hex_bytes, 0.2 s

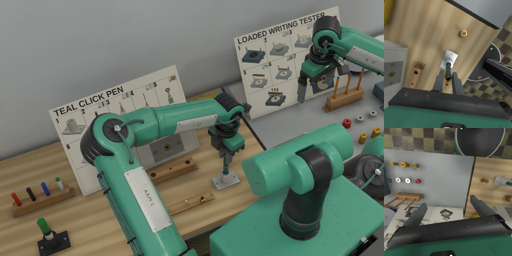R 323 965 1011, 0 100 0, -79 0 -61, 110. L 46 1088 859, -1 100 0, 61 1 -79, 20. Camera 2035, -4 74 67, 100 5 0

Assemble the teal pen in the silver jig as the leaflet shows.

7FF8008008008008000008008008008027FF2C7D17
